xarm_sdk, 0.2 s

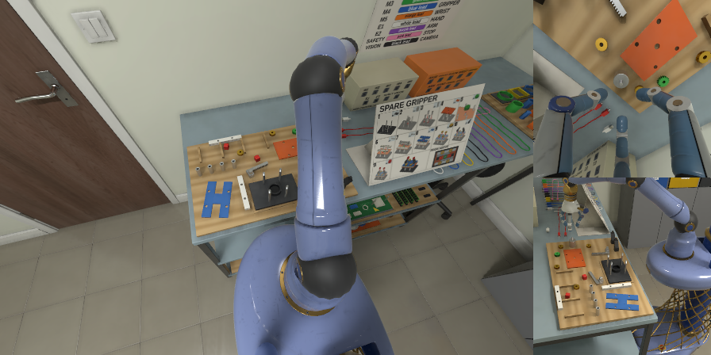R 561 -248 143, 0 0 -100, 97 26 0, 47, tips 0 -32 146, 27 16 146, -27 16 146. Base. Head -15 57. Camera 7 132 728, 52 -14 -84, -27 -96 0
arm.set_servo_cartesian([561.0, -247.6, 143.1, -179.8, -0.3, 105.0])
arm.set_gripper_position(284)
arm.move_thumb(0.0, -32.1, 146.4)
arm.move_index(27.3, 15.7, 146.3)
arm.move_middle(-27.3, 15.7, 146.3)
base.move(0.0, 0.0, 0.0)
head.move(-15.4, 57.2)

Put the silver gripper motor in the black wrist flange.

arm.set_servo_cartesian([561.5, -246.7, 132.8, -180.2, -0.1, 100.5])
arm.set_gripper_position(286)
arm.move_thumb(0.0, -31.4, 145.6)
arm.move_index(27.6, 15.8, 146.4)
arm.move_middle(-27.6, 15.8, 146.4)
base.move(0.1, 0.0, 0.0)
